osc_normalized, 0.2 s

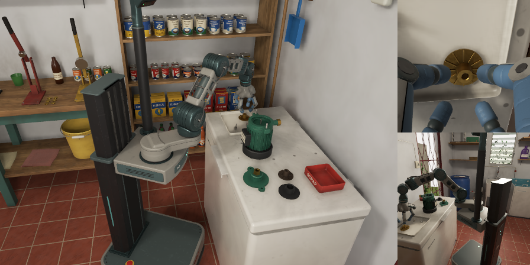R 367 572 81, 4 14 -99, 28 95 15, 49, tips 0 -34 157, 35 0 158, 0 34 157, -34 0 157. Base. Camera 589 -1018 927, -25 80 -54, 95 31 1

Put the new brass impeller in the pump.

[0.002, 0.025, -0.116, -0.089, 0.029, -0.001, 0.48, 0.000, 0.000, 0.000, 0.000, 0.000, 0.000, 0.000, 0.000, 0.000, 0.000, 0.000, 0.000, 0.000, 0.000, 0.000]
